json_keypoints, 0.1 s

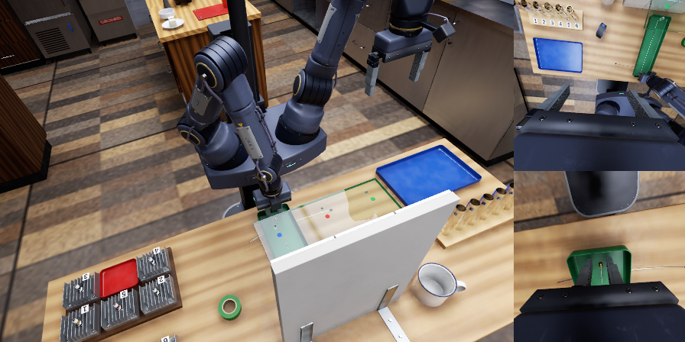R 316 -67 829, 2 0 -100, 7 100 0, 26. L 382 232 1261, 0 0 -100, 0 -100 0, 110. Camera 879 -248 1673, -66 17 -73, 35 93 -10
{"right": {"points": [313.1, -66.1, 948.5, 313.8, -89.3, 828.6, 317.2, -43.7, 828.5]}, "left": {"points": [382.0, 232.3, 1381.2, 381.7, 167.1, 1261.3, 381.6, 297.1, 1261.1]}}

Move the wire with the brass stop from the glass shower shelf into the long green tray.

{"right": {"points": [313.4, -66.3, 987.3, 314.3, -89.4, 867.3, 317.7, -43.8, 867.3]}, "left": {"points": [381.5, 232.0, 1381.4, 381.4, 167.0, 1261.4, 381.4, 297.0, 1261.4]}}
